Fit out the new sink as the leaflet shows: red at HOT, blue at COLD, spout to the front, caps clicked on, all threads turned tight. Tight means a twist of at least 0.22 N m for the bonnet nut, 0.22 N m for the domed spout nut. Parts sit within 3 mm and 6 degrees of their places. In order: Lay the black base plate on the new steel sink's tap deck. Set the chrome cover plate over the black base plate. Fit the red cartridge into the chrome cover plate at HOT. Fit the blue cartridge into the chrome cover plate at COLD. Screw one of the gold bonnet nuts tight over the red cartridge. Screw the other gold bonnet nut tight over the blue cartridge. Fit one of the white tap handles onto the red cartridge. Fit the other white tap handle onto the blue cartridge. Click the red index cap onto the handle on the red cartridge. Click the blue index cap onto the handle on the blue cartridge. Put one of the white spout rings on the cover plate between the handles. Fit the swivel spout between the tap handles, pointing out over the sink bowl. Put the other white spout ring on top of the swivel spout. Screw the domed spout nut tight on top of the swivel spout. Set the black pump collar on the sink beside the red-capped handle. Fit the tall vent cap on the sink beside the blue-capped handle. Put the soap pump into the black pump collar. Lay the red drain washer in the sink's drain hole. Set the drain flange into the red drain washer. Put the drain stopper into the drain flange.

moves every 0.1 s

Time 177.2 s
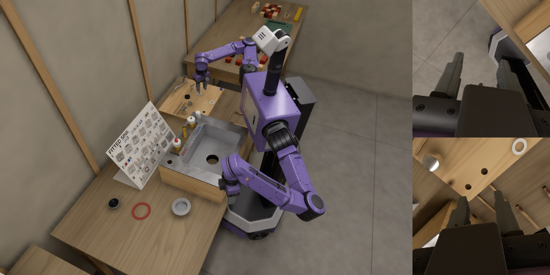C549 R493778591499600500584501554038e568724630 L523752386500600500480500598051e596734366

R536518561500510499500
R537518560501510499500
R538519559501510499500
R538520558501510500500
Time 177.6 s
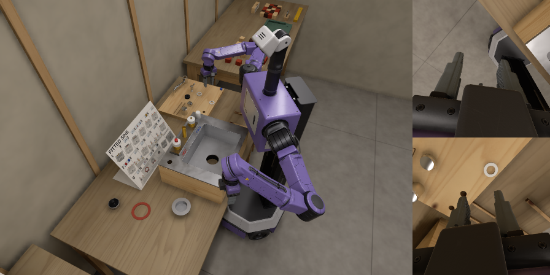C549 R504784611500600500590500544038e587723624 L523752386500600500480500598051e596734366

R538523558501510500500
R538525557501510500503
R537530555501510500500
R535534553500509500500
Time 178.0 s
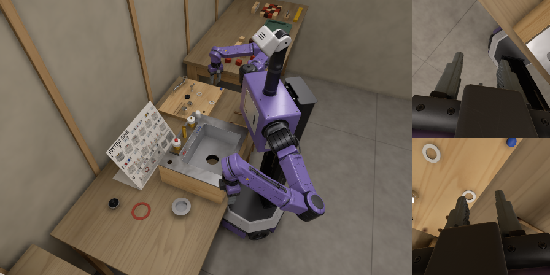C549 R516792629500600500594500534041e598724617 L523752386500600500480500598051e596734366

R531540548500508500500
R527545542500507500500e502501498
R520545530e494495504
R513540519501503499500e491490507
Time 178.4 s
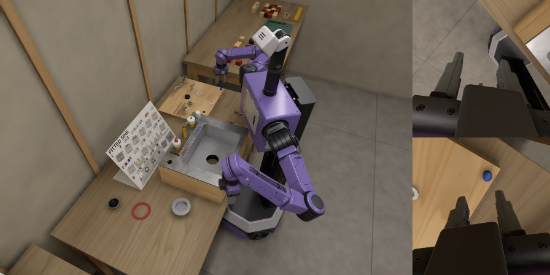C549 R525805644500600499597501526041e600725616 L523752386500600500480500598051e596734366

R506527509e492493506
R502514503501501500500
hold
hold
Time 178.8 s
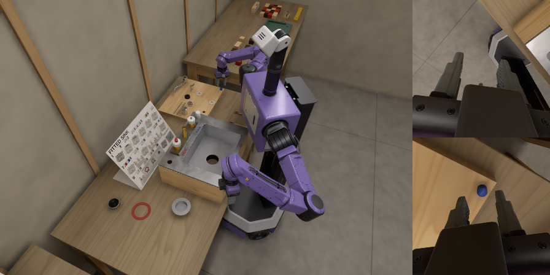C549 R527812646500600500597500525041e598723618 L523752386500600500480500598051e596734366

hold
hold
R500509500
R500519500
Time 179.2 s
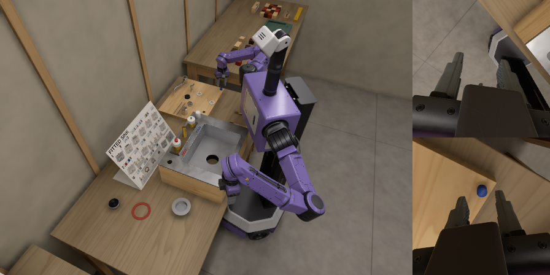C549 R527814646500600500597500525041e598723618 L523752386500600500480500598051e596734366

R500526500
R501526500
R500518500
hold
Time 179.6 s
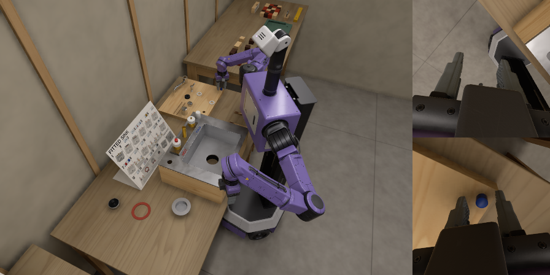C549 R527821646500600500597500525041e596727619 L523752386500600500480500598051e596734366

hold
hold
hold
R500500500500500500460
hold
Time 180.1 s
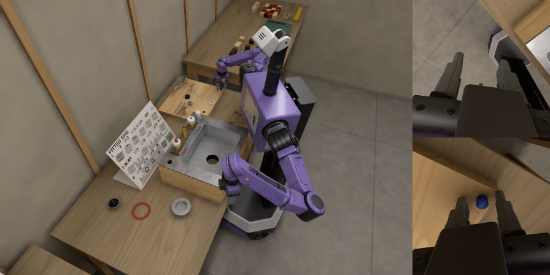C549 R527821646500600500597500525030e596727619 L523752386500600500480500598051e596734366

hold
hold
R499493498
R497480495500499500500
